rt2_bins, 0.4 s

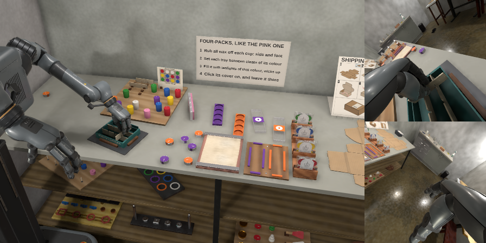R 494 -341 1317, 0 0 -100, 100 0 0, 96, tips 17 -13 122, 29 106 123, 6 107 125, -18 107 121. L 362 380 857, 7 -2 -100, -93 37 -7, 0, tips 16 -41 123, 24 -55 125, 6 -55 124, -14 -42 56. Base. Camera 935 -901 1883, -17 79 -58, 98 19 -3

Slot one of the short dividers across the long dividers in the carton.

0 128 128 128 128 128 128 0 128 128 128 128 128 128 128 128 128 128 128 128 128 128 127 131 127 126 255 128 128 128 128 128 128 128 128 128 128 128 128 128 128 128
